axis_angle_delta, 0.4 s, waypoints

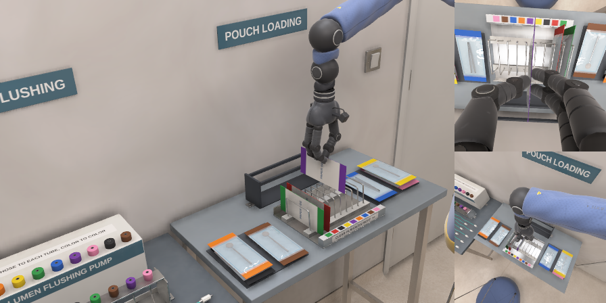R 604 -215 213, 0 0 -100, 30 95 -1, 0, tips 0 -10 176, 15 10 178, -15 10 178. Base. Camera 21 936 859, 57 -69 -44, -79 -61 -6

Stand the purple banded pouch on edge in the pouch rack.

position: -0.9 0.7 -2.5; rotation: -0.95 0.31 -0.01 4.7; thumb: 0.0 0.5 -0.2; index: 0.0 -0.4 -0.1; middle: 0.0 -0.4 -0.2
base: 0.0 0.0 0.0
